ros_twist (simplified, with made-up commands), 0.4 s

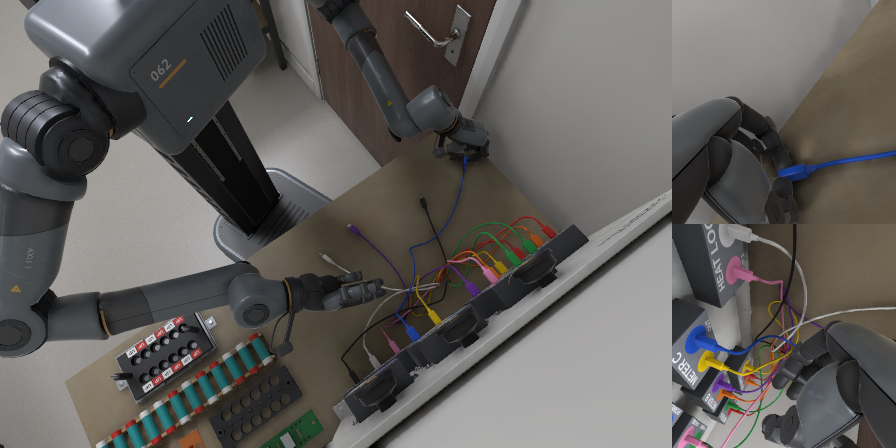R 526 -116 178, 69 69 23, 11 22 -97, 25, tips 17 26 123, 25 68 125, 6 68 124, -13 40 67. L 523 310 0, 7 -6 -100, -75 -66 -2, 0, tips 17 -34 107, 24 -53 109, 6 -44 68, -13 -40 59. Base. Camera 587 -229 911, -25 23 -94, 82 56 -8

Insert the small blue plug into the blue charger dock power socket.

right_twist: {linear: {x: 0.000, y: 0.000, z: 0.000}, angular: {x: 0.00, y: 0.00, z: 0.00}}
right_gripper: {position: 0.025}
right_thumb: {thumb_x: 0.000, thumb_y: 0.000, thumb_z: 0.000}
right_index: {index_x: 0.000, index_y: 0.000, index_z: 0.000}
right_middle: {middle_x: 0.000, middle_y: 0.000, middle_z: 0.000}
right_ring: {ring_x: 0.000, ring_y: 0.000, ring_z: 0.000}
left_twist: {linear: {x: 0.000, y: 0.000, z: 0.021}, angular: {x: 0.00, y: 0.00, z: 0.00}}
left_gripper: {position: 0.000}
left_thumb: {thumb_x: 0.001, thumb_y: -0.002, thumb_z: -0.001}
left_index: {index_x: 0.000, index_y: 0.000, index_z: 0.000}
left_middle: {middle_x: 0.000, middle_y: 0.000, middle_z: -0.010}
left_ring: {ring_x: 0.000, ring_y: -0.003, ring_z: -0.005}
cmd_vel: {linear: {x: 0.000, y: 0.000}, angular: {z: 0.000}}
